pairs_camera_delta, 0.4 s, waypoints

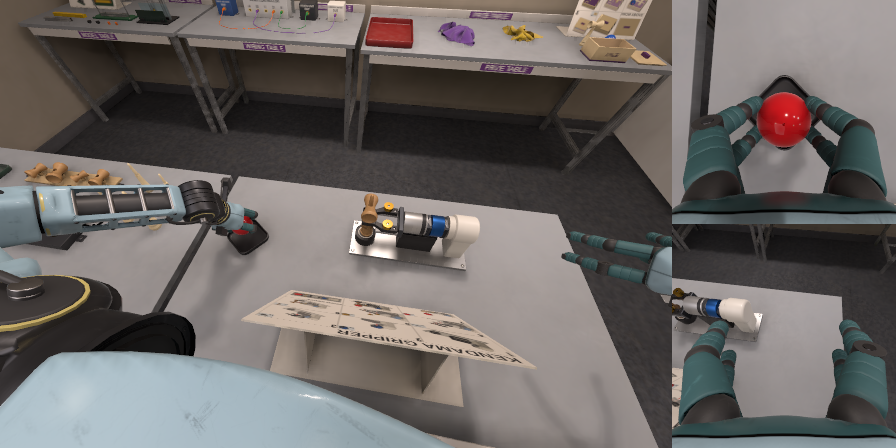R 467 40 431, 1 -24 97, 100 1 -1, 112, tips 19 -66 131, 19 66 131, -19 66 131, -19 -66 131. L -268 -1 720, 2 19 98, 100 3 -2, 41, tips 19 28 130, 19 -29 131, -19 -30 131, -19 30 131. Base. Camera 1481, 0 -59 -81

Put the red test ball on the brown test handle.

R: position x=+0 y=+0 z=+0 thumb thumb_x=+0 thumb_y=+0 thumb_z=+0 index index_x=+0 index_y=+0 index_z=+0 middle middle_x=+0 middle_y=+0 middle_z=+0 ring ring_x=+0 ring_y=+0 ring_z=+0 | L: position x=+126 y=-42 z=-50 rotation rx=+3.9 ry=+10.3 rz=+15.8 grip=-14 thumb thumb_x=-1 thumb_y=-14 thumb_z=-3 index index_x=+0 index_y=+23 index_z=-7 middle middle_x=+0 middle_y=+24 middle_z=-7 ring ring_x=+0 ring_y=-23 ring_z=-7 | base forward=+0 left=+0 turn_left=+0.0
